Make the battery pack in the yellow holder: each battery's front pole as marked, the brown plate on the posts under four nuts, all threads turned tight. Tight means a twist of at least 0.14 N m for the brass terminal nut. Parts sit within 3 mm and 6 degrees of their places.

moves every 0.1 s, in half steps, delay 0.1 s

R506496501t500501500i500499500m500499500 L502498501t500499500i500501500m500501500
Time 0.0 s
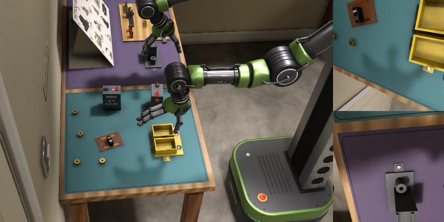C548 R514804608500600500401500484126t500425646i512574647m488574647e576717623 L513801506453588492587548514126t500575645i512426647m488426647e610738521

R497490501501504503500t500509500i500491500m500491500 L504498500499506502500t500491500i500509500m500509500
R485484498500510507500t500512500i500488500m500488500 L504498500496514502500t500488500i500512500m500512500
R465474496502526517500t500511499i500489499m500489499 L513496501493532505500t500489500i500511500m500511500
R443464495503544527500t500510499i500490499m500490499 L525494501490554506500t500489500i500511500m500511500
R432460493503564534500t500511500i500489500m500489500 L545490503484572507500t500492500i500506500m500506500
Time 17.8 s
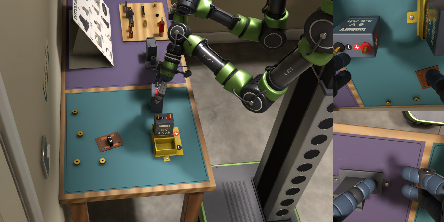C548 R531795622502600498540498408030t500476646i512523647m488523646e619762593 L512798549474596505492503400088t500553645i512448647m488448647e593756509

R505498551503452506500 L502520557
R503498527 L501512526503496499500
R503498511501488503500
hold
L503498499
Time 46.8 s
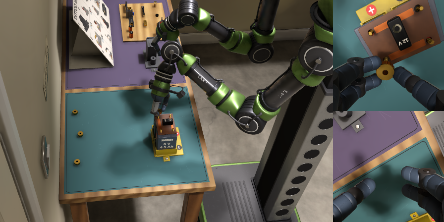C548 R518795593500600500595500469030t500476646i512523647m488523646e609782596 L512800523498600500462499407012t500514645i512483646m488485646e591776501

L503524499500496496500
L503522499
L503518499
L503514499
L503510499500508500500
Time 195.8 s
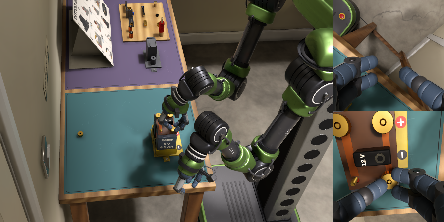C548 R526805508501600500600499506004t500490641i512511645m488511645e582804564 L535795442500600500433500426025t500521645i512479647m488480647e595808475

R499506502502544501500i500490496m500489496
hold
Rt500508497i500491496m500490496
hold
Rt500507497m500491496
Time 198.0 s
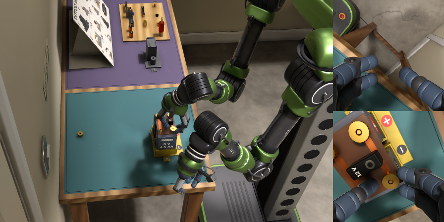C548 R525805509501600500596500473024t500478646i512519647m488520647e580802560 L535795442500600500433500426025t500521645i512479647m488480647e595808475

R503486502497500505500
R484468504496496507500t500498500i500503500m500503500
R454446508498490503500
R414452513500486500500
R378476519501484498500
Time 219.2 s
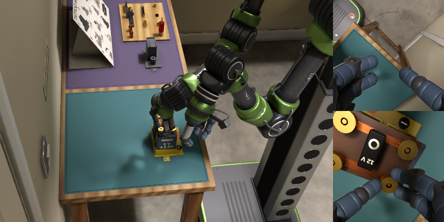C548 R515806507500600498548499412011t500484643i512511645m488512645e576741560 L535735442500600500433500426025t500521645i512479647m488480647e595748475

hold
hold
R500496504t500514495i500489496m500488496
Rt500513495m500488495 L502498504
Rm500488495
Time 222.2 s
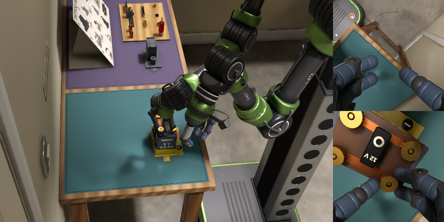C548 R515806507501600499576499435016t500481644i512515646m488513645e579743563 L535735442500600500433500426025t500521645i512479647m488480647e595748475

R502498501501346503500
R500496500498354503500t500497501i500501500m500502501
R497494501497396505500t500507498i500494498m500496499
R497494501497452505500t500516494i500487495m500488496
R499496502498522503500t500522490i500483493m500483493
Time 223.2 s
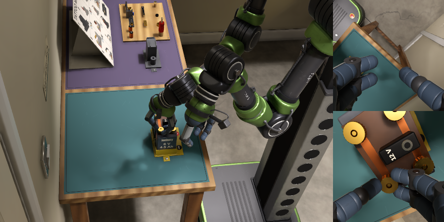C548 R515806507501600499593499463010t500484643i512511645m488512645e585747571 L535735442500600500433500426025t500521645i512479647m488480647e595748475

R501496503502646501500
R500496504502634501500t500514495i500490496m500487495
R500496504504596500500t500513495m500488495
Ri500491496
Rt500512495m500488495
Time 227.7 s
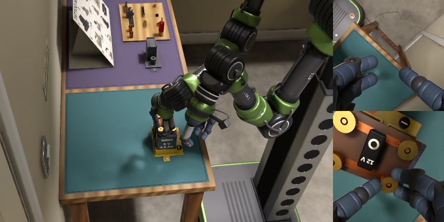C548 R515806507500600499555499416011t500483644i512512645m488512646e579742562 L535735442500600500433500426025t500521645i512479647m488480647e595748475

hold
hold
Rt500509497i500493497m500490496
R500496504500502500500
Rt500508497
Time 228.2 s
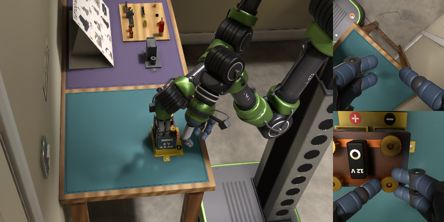C548 R515806507500600500525500403012t500484644i512512646m488513646e573738557 L535735441500600500433500426025t500521645i512479647m488480647e595748475

R501498503
hold
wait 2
R501498503500460500500t500507498i500494498m500491497
R499498502500420500500t500503499i500497499m500496499
R499498502500382500500t500499500i500501500m500501500
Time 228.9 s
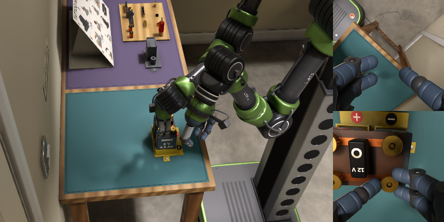C548 R515806507500600500534500406012t500483644i512513646m488512646e574739557 L535735441500600500433500426025t500521645i512479647m488480647e595748475

R499498502500362500500t500498500i500502500m500502500
R501498503500352500500t500498500i500502500m500503500
R501498503501348503500
R501498503501348503500
R501498503500356504500t500502501i500499500
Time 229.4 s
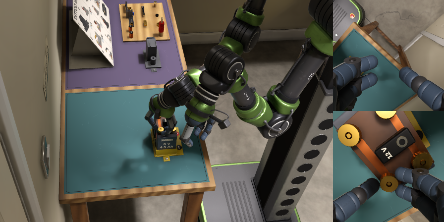C548 R515806507502600500596498472018t500481644i512516646m488515646e583746569 L535735442500600500433500426025t500521645i512479647m488480647e595748475

R499496502498400503500
R499496502498454503500t500503501
R501498503499524502500t500507497i500494498m500493498
R502498504499578502500t500514493i500488495m500486495
R501498503499618502500t500516492i500487495m500485494
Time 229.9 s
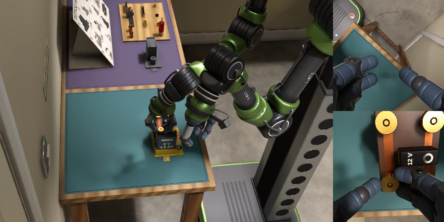C548 R515806507500600500599500514013t500484645i512514646m488515646e588749576 L535735442500600500433500426025t500521645i512479647m488480647e595748475

R501498503499638502500t500513495i500490497m500489496
R501496503501648503500t500512495i500491497
R501496505502650501500t500511496m500491497
R501496505502646501500m500492497
R501496505502626501500t500508497i500494498m500494498
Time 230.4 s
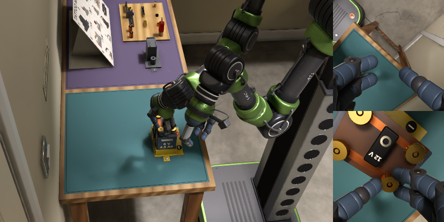C548 R515806507500600499570499429011t500484644i512513645m488513646e581744565 L535735442500600500433500426025t500521645i512479647m488480647e595748475

R502496504502556501500t500503499i500498499m500498499
R501496503502476501500t500499500i500501500m500501500
R501498503502410501500t500498500i500502500m500502500
R501498503502372501500t500498500
R502498501502356501500
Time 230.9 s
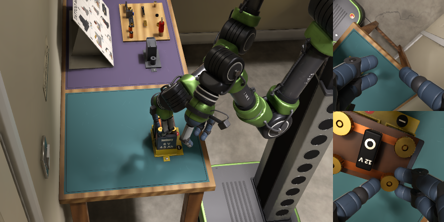C548 R515806507500600499563499422016t500482644i512516646m488514646e578741561 L535735441500600500433500426025t500521645i512479647m488480647e595748475

R502498501502350501500
R502498501501348503500
R499496502498356503500t500498501i500499501m500500501
R499496502498400503500t500504499i500497499m500497499
R499496502498454503500t500513496i500491497m500490497
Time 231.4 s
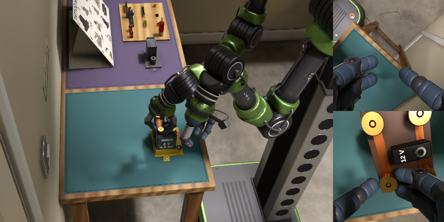C548 R515806507501600500599499517017t500481645i512515646m488515646e588748576 L535735442500600500433500426025t500521645i512479647m488480647e595748475

R501498503499524502500t500522490i500484493m500483493
R501498503499578502500t500518492i500486494m500485494
R501498503500618500500t500516493i500487495
R501496503499638502500t500514494i500489496
R501496503501648503500i500490497m500487495
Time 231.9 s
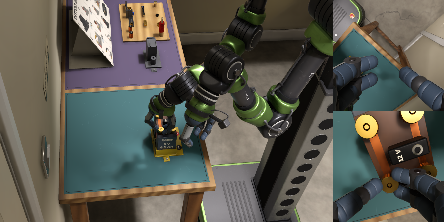C548 R515806507501600500598499482011t500484644i512512645m488513646e586748573 L535735442500600500433500426025t500521645i512479647m488480647e595748475

R501496503501652503500t500513495i500491497m500488495
R501496503502648501500
R502496504502634501500t500512496m500489496
R500496504504596500500i500492497
R500496504504556500500t500511496m500490496
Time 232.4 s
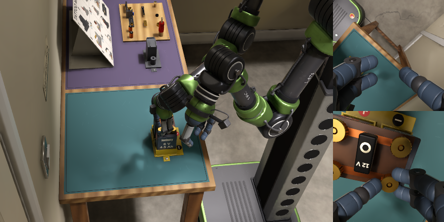C548 R515806507500600498541499409011t500484644i512512645m488513646e577741560 L535735442500600500433500426025t500521645i512479647m488480647e595748475

Ri500493497
Rt500510496
Rt500509497i500493498m500491497
hold
R501498503500494500500t500507498i500495499m500493498
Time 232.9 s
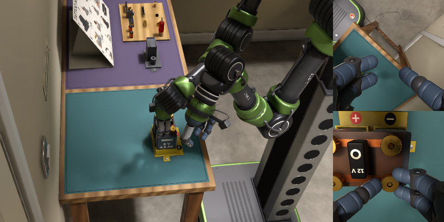C548 R515806507500600500525500403012t500484644i512513646m488513646e573738557 L535735441500600500433500426025t500521645i512479647m488480647e595748475

R501498503500460500500t500502499i500498499m500497499
R499498502500422500500t500499500i500500499m500500499
R500498500500386500500t500498500i500502500m500502500
R502498501500364500500t500498500m500503500
R502498504500354500500
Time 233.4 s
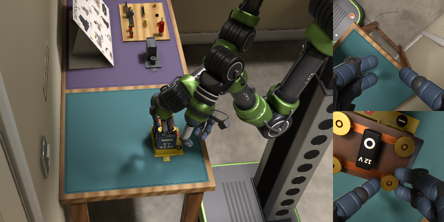C548 R514806507501600500570499429017t500481645i512516646m488515646e579743563 L535735441500600500433500426025t500521645i512479647m488480647e595748475

R502498504501350503500i500500499
R501498503501348503500
R500498500500356504500t500502501i500499501m500499501
R499496502498398503500t500501500i500500501m500499500
R499496502498454503500t500508497i500494498m500493497
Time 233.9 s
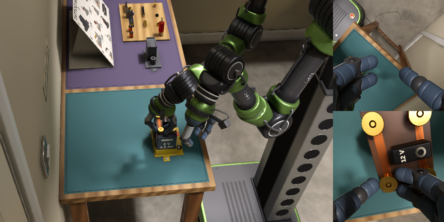C548 R515806507501600501599499517017t500481645i512516646m488516647e587748576 L535735442500600500433500426025t500521645i512479647m488480647e595748475

R501498503499524502500t500515493i500489495m500488495
R501498503499578502500
R501498503499618502500t500514494i500490496m500488495
R501496503499640502500t500515493i500489496m500487495
R501496503501650503500t500517493i500488496m500485495
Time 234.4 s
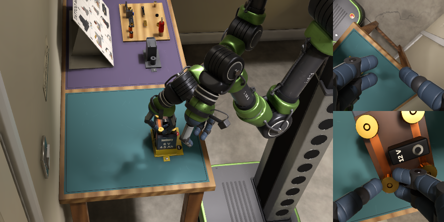C548 R515806507501600499596499473011t500485643i512513645m488513645e585747571 L535735442500600500433500426025t500521645i512479647m488480647e595748475

R501496503502652501500
R501496503502648501500m500486494
R501496503503628502500t500512495i500491497m500489496
R501496503503558502500t500504499i500497499m500497499
R499496502503478502500t500499500i500501500m500501500
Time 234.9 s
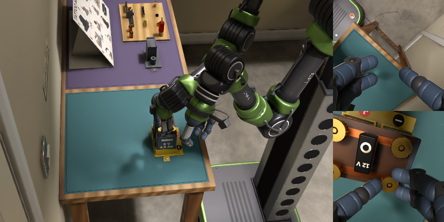C548 R515806507500600499543499410011t500484643i512512645m488513646e576741560 L535735442500600500433500426025t500521645i512479647m488480647e595748475

R499498502502410501500t500499500i500502500m500502500
R499498502500374500500
R501498503502356501500
R501496503501350503500i500499499
R502496501501348503500
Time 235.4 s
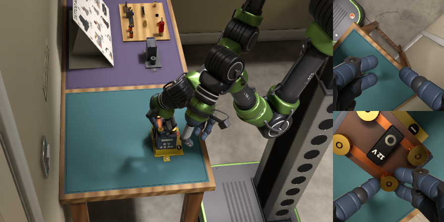C548 R515806507501600500588499453016t500482644i512516646m488515646e581744566 L535735442500600500433500426025t500521645i512479647m488480647e595748475

R502496501501356503500t500497502i500499501m500500501
R499496502500400504500t500506498i500496499m500495498
R499496502498454503500t500516494i500489496m500487495
R500498504498524503500t500523489i500483493m500482492
R501498503499578502500t500514494i500487495m500488495
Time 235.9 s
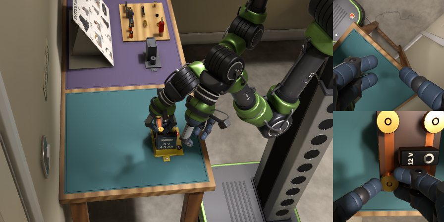C548 R515806507500600500598500522011t500484644i512514645m488512645e588749576 L535735442500600500433500426025t500521645i512479647m488480647e595748475

R501498505500618500500t500510496i500490496m500491497
R501498505500638500500t500510497i500491497m500492498
R501496505501648503500t500510497m500493498
R501498505501650503500t500510497i500492498
R501498505502646501500t500509497i500493498m500494498
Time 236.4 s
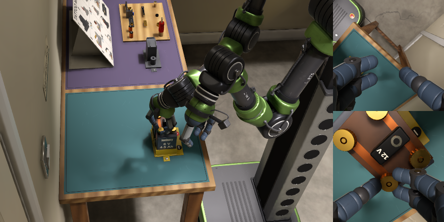C548 R515806507501600499583499444011t500484644i512513645m488512646e583745568 L535735441500600500433500426025t500521645i512479647m488480647e595748475

R501498505502632501500t500508497i500494498m500495498
R501496505503594499500
R501496505504554500500t500506498i500495498m500496499
hold
Rt500505498
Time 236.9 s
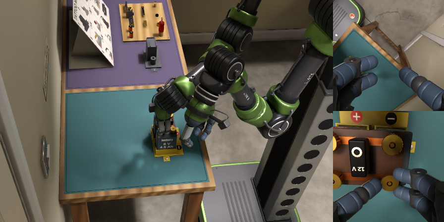C548 R515806507500600500527500404012t500484644i512514646m488513646e574739558 L535735441500600500433500426025t500521645i512479647m488480647e595748475

Rm500495498
hold
R502498504498494499500i500495498m500495498
R501500503498460499500t500501500i500498500m500498500
R501500503498420499500t500499500i500501500m500501500
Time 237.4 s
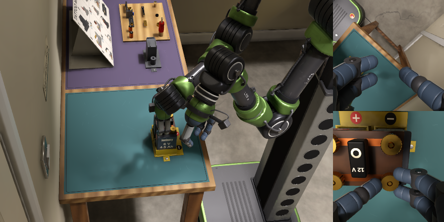C548 R515806507500600500527500404012t500484644i512514646m488513646e573738557 L535735441500600500433500426025t500521645i512479647m488480647e595748475

R502500501499384502500t500498500i500502500m500502500
R502500501499364502500t500498500m500503500
R502498501501354503500
R502496501501350503500i500501500
R502498501501348503500
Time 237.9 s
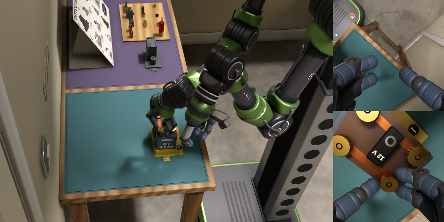C548 R515806507501600500588499453018t500481644i512516646m488515646e581744566 L535735442500600500433500426025t500521645i512479647m488480647e595748475

R499498502500356504500t500497501i500498500m500499500
R499496502498398503500t500504499i500496499m500496499
R499496502497454505500t500513496i500490497m500490497
R499498502498524503500t500522490i500484493m500484493
R501498503499578502500t500521490i500484493m500483492
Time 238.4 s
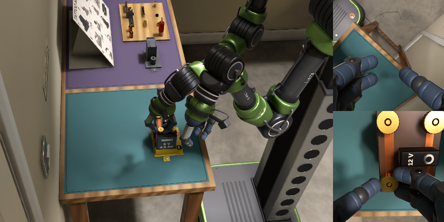C548 R515806507500600500598500522012t500484644i512513645m488513646e588749576 L535735442500600500433500426025t500521645i512479647m488480647e595748475

R501498503500618500500i500484494m500482493
R501496503500638500500t500519492i500486495m500483493
R501496503501648503500
R501496503501652503500t500518492m500484493
R501496503502648501500t500517493i500488495
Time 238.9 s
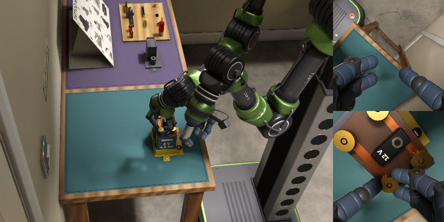C548 R515807507501600499583499445010t500484644i512512645m488512646e583745568 L535735442500600500433500426025t500521645i512479647m488480647e595748475

R500496504502628501500t500513495i500491496m500489495
R500496504503556502500t500504499i500497499m500496499
R501496503503476502500t500499500i500501500m500501500
R501498503502410501500t500498500i500502500m500502500
R501498503500374500500
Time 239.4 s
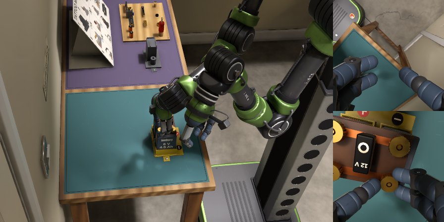C548 R515806507500600500550500413014t500482644i512514646m488513646e576740560 L535735441500600500433500426025t500521645i512479647m488480647e595748475

R501498503502358501500
R502498501502350501500
R502496501501348503500
R502496501501356503500t500497501i500499501m500499501
R499496502498400503500t500506499i500495499m500495499
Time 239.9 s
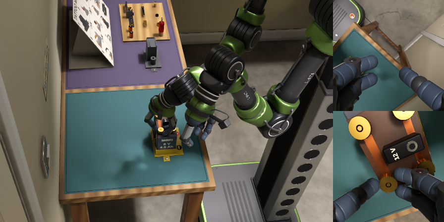C548 R515806507502600500600498492017t500481644i512515646m488515646e585747571 L535735442500600500433500426025t500521645i512479647m488480647e595748475

R499496502498454503500t500516494i500489496m500488495
R498498503498524503500t500523489i500483492m500482492
R500498504499578502500t500519491m500484493
R500498504500618500500i500483493
R500496504499638502500
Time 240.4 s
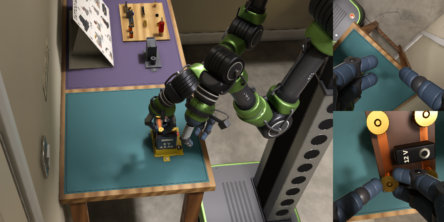C548 R515806507501600500600499499010t500485643i512513645m488511645e587748575 L535735441500600500433500426025t500521645i512479647m488480647e595748475

R501496505501648503500i500484493m500486494
R501496505501650503500t500517493
R501496505502646501500i500485494
R501496505502632501500
R501496505504594500500
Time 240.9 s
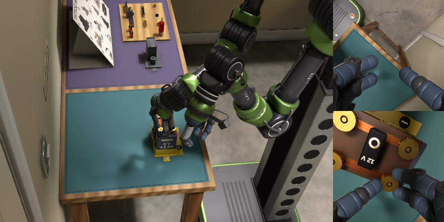C548 R515807507500600498547499412010t500484643i512512645m488511645e576741560 L535735442500600500433500426025t500521645i512479647m488480647e595748475

R501496505504554500500t500517493i500486494m500487495
R501496503502524501500t500516493i500489495m500485494
Rt500515494i500490496
Rt500514494
Rt500513495i500491497m500485494
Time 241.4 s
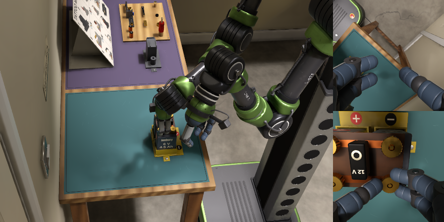C548 R515806508500600500525500403010t500485643i512511645m488514646e573738557 L535735441500600500433500426025t500521645i512479647m488480647e595748475

R499498502500494500500t500510496i500493497m500488495
R497498501498456499500t500503499i500498499m500496499
R497498501497414498500t500499500i500501500m500501500
R496498500497382498500t500498500i500502500m500502500
R497498501497366498500t500498500i500502500m500503500
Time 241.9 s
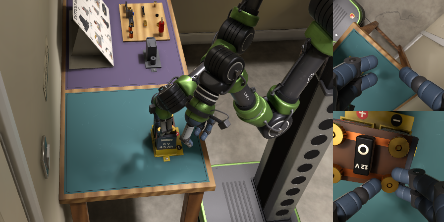C548 R515806507501600499549499413014t500483644i512513646m488515646e575740559 L535735441500600500433500426025t500521645i512479647m488480647e595748475

R500498500498360499500i500501499
R500498500498358499500
R500498500498358499500i500499499
R499498502498364499500t500497501i500498501m500496500
R499498502499402502500t500502500i500499500m500496499
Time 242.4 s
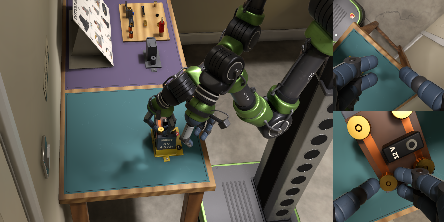C548 R515807507505600501600495499018t500480644i512515646m488516646e585747573 L535735442500600500433500426025t500521645i512479647m488480647e595748475

R499496502498444503500t500512496i500491497m500490496
Rt500521491i500484493m500485493
Rt500517492
Rt500512496i500487495m500490497
R501496503500502500500t500514495i500484494m500489496
